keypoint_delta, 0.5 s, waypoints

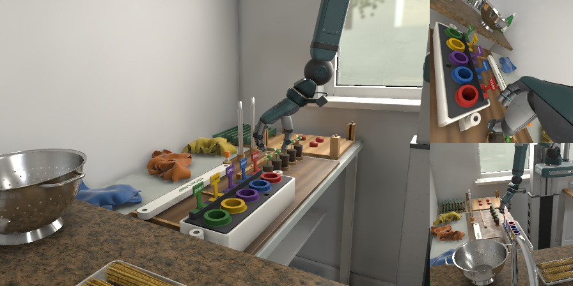R 156 272 957, -3 100 7, -100 -3 1, 42, tips 15 18 124, 21 75 125, 4 75 125. Base. Camera 427, -1 26 97, 100 4 0

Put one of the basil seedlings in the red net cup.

R494539578512494522503498526t500499500i500500500 B500500500
